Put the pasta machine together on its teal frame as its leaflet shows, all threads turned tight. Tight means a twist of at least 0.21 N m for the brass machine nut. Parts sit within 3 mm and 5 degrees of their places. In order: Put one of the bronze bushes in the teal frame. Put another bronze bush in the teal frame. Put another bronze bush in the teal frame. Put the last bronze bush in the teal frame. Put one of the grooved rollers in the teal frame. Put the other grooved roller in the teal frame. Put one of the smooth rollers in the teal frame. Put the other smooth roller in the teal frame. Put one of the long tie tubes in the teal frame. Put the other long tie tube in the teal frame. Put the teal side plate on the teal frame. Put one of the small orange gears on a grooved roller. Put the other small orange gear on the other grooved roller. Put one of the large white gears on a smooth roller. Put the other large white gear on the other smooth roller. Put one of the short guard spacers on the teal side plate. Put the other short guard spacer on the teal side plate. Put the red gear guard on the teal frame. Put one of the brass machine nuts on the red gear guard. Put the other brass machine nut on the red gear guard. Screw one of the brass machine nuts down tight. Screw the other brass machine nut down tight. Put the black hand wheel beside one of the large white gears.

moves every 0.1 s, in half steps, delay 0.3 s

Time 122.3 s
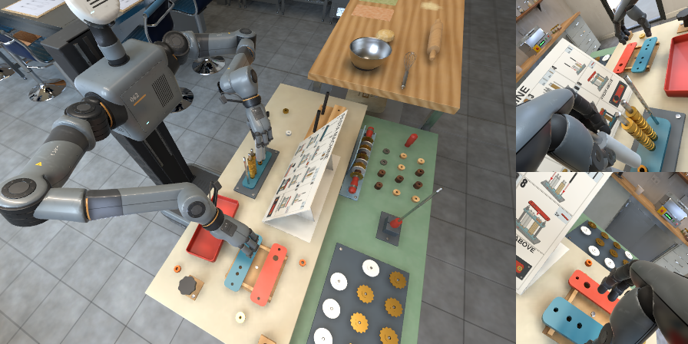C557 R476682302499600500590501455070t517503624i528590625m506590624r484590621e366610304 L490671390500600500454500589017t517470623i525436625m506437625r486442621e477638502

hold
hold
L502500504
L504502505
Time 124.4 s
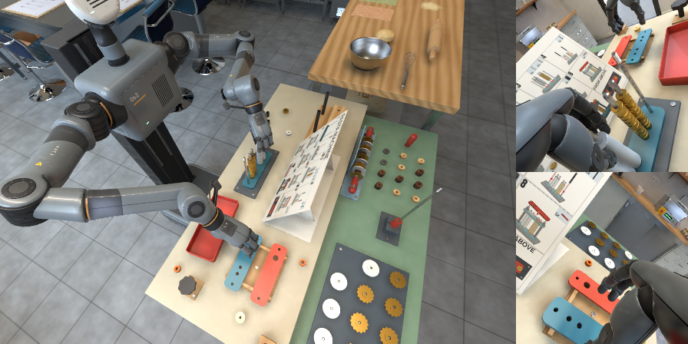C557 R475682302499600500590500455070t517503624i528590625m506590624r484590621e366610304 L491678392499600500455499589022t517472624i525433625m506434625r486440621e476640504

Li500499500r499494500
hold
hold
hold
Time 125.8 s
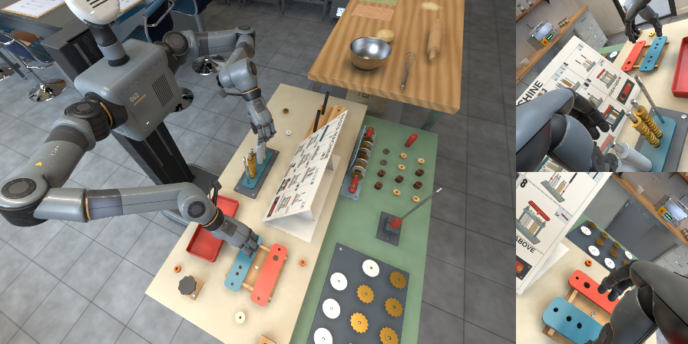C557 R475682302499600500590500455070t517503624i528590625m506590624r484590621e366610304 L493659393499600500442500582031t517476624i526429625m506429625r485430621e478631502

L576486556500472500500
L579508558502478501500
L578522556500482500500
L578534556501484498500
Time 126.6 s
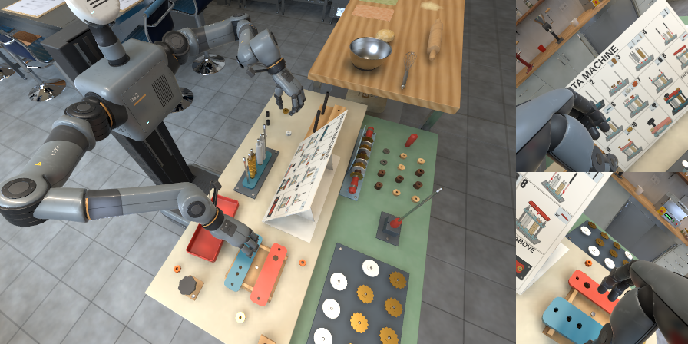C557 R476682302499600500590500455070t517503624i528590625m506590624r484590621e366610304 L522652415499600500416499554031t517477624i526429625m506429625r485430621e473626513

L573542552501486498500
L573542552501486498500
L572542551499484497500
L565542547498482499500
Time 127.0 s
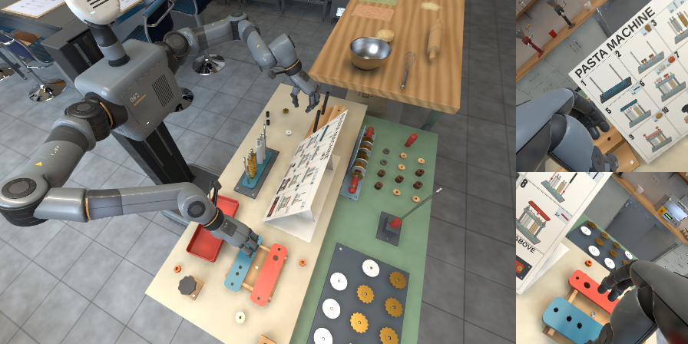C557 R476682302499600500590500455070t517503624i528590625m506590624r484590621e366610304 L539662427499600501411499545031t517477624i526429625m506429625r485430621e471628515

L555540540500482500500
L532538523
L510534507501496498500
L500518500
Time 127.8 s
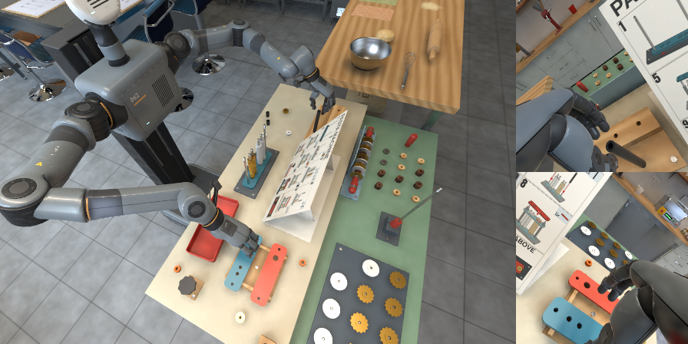C557 R476682302499600500590500455070t517503624i528590625m506590624r484590621e366610304 L557677440499600501405499530031t517477624i526429625m506429625r485430621e472634514

L498522496t500495500i500505500m500506500r500506500
L498522499t500495500i500505500m500506500
L500520500t500495500i499505500m500506500r501506500
L500518500t500495500i500505500m500506500r501506500
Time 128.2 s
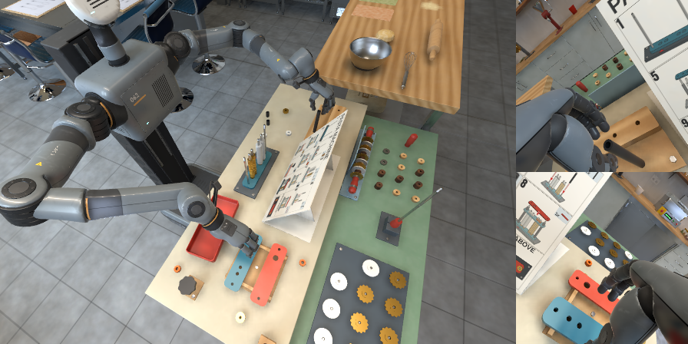C557 R476682302499600500590501455070t517503624i528590625m506590624r484590621e366610304 L556679439500600500405500530028t517475624i526431625m506431625r485431621e471635514

Lt500495500i499505500m500506500r501506500
L500504500t500495500i499506500m500506500r501506500
Lt500495500i499506500m500506500r501506500
Lt500500499i500504500m500501500r501506500
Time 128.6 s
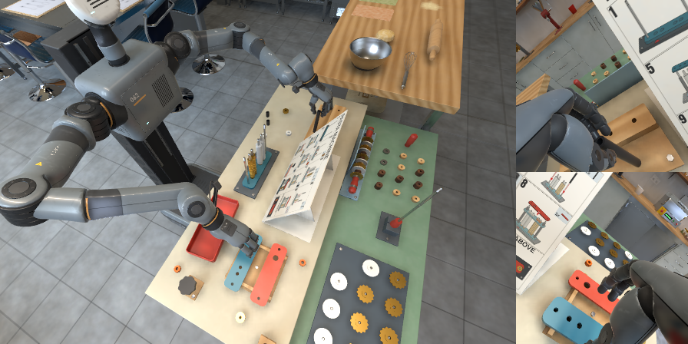C557 R476682302499600500590500455070t517503624i528590625m506590624r484590621e366610304 L556683439500600500405500530014t517469624i525437625m506439625r486439621e471637514

Lt500493498i500503499m500502499
Lt501486495i500505497m500503497
Lt502482494i499507496m500505497
Li499508497
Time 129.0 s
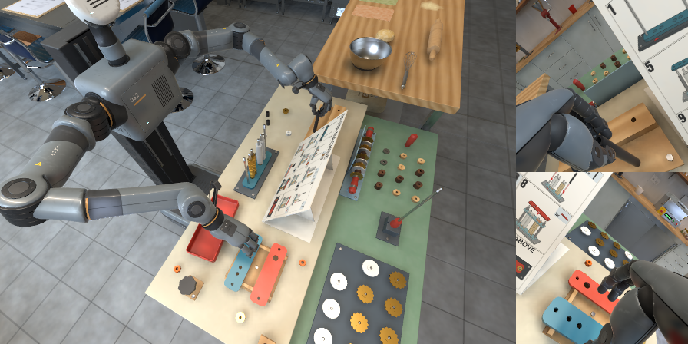C557 R475682302499600500590500455070t517503624i528590625m506590624r484590621e366610304 L556683439500600500405500530010t517468624i525441625m506443626r487446621e471637514

Lt502485495i499509497
hold
L500496500m500506498
L500488500
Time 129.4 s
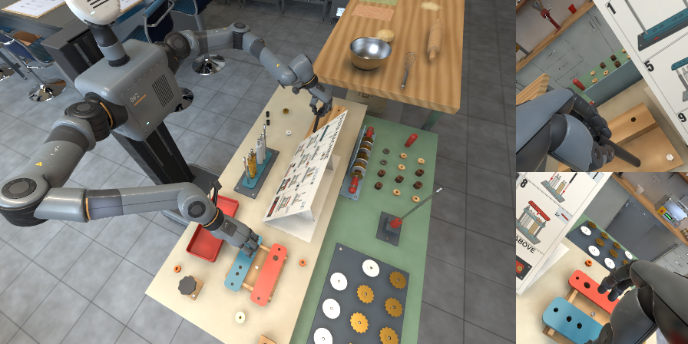C557 R476682302499600500590501455070t517503624i528590625m506590624r484590621e366610304 L556684439500600500405500530007t517465623i525441625m506442625r487448621e471637514

L500476500e501484503
L500470500
L500468500
L499470502
L499472502
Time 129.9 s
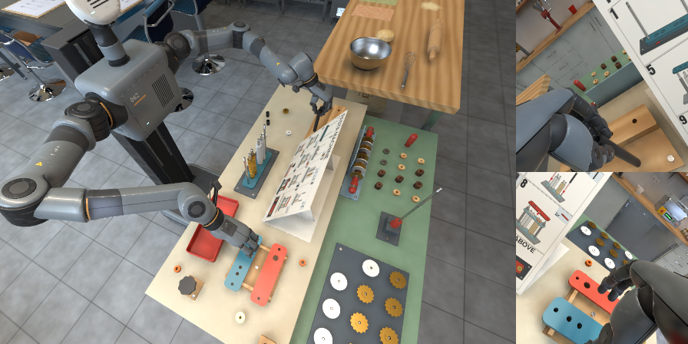C557 R476682302499600500590501455070t517503624i528590625m506590624r484590621e366610304 L556680439500600500405500530007t517465623i525441625m506443625r487448621e471634514

L498474499
L498478499
L500480500
L500478500
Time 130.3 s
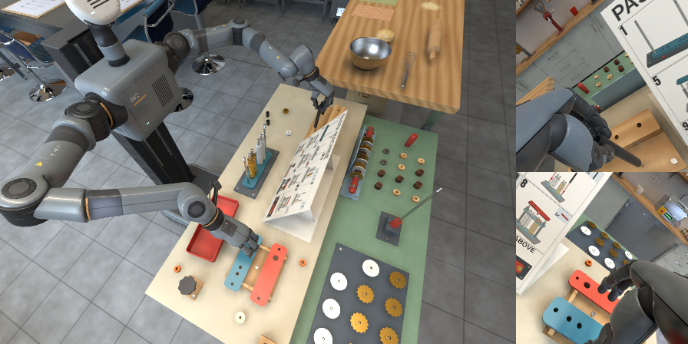C557 R476682302499600500590501455070t517503624i528590625m506590624r484590621e366610304 L556674439500600500405500530007t517465623i525441625m506443625r487448621e472632514

L494480494500504500500
L486484489500506500500
L477482480500508500500
L467476469500508500500
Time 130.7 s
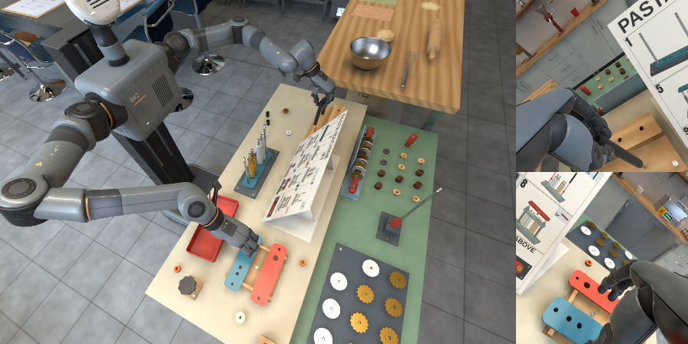C557 R476682302499600500590501455070t517503624i528590625m506590624r484590621e366610304 L556669439500600500405500531007t517465623i525441625m506443625r487448621e472631514

L455468456500510500500
L441462447500514500500
L434458440500516500500
L432454436500516500500e509486487
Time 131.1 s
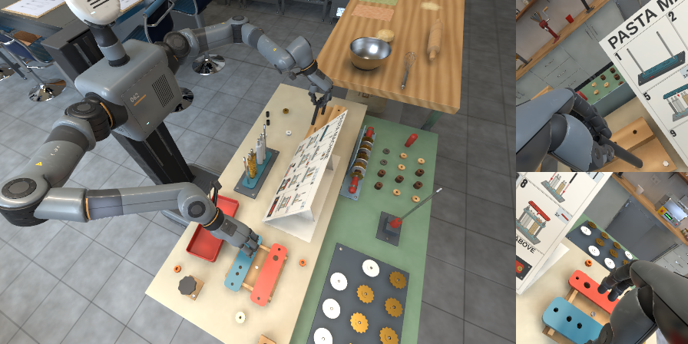C557 R476682302499600500590501455070t517503624i528590625m506590624r484590621e366610304 L550665433500600500407500536007t517465623i525441625m506443625r487448621e472629514

L432456436499514502500e512486482
L432456436499514502500e516486475
L430458435502516501500t502486496m500507497
L432454436500516500500
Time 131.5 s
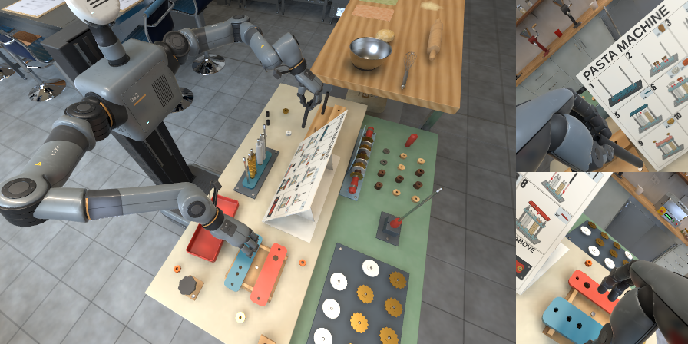C557 R476682302499600500590500455070t517503624i528590625m506590624r484590621e367610304 L536655420501600500412501547007t517465623i525441625m506443625r487448621e474627511

L432456436499514502500
L430460438499516502500
L430460435500518500500
L430460435500518500500
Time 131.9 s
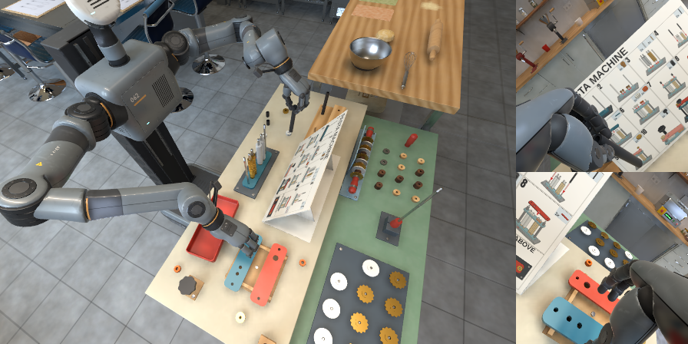C557 R476682302499600500590501455070t517503624i528590625m506590624r484590621e366610304 L521646406500600499418501557007t517465623i525441624m506443625r487448621e478625503

L430464435500520500500
L430466435499522502500
L428470432499524502500
L429474433498526499500e509484442
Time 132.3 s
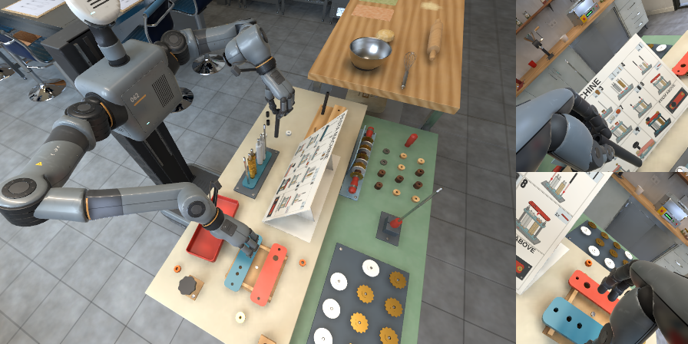C557 R476682302499600500590501455070t517503624i528590625m506590624r484590621e366610304 L505637392500600499426501567007t517465623i525441624m506443625r487448621e482623492

L433480435498528499500
L437486443499528502500
L453492455499524502500
L467498469500518500500
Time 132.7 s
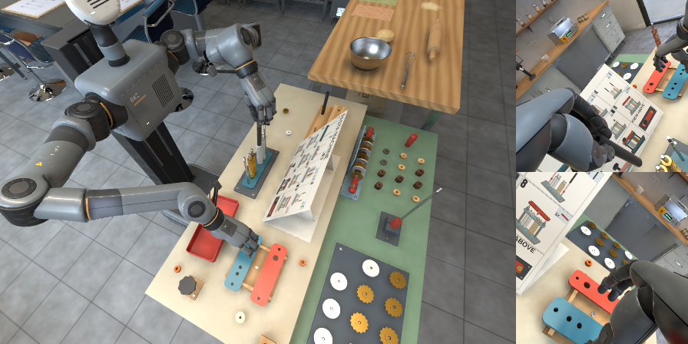C557 R476682302499600500590500455070t517503624i528590625m506590624r484590621e366610304 L489631377500600499440501580007t517465623i525441624m506443625r487448621e484620478

L480506482
L491512492497504501500
hold
hold
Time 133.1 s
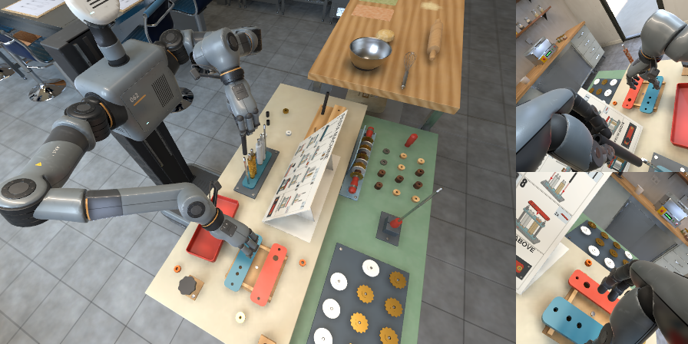C557 R476682302499600500590501455070t517503624i528590625m506590624r484590621e366610304 L480630367500600499454500589007t517465623i525441624m506443625r487448621e485620471

hold
hold
L502504501
L504506500
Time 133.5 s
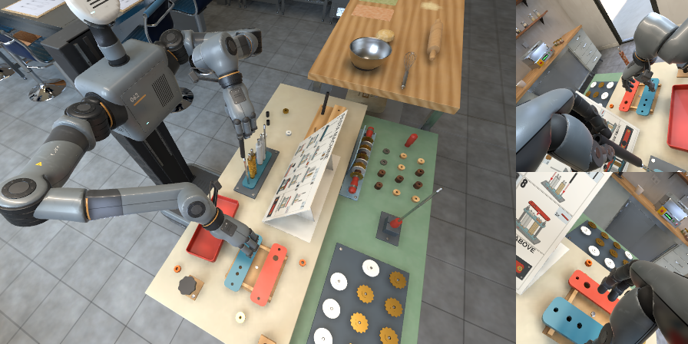C557 R476682302499600500590501455070t517503624i528590625m506590624r484590621e366610304 L479631367499600498455501589007t517465623i525441624m506443625r487448621e485621471

L504506500
L502506501
L500508500
L500506500
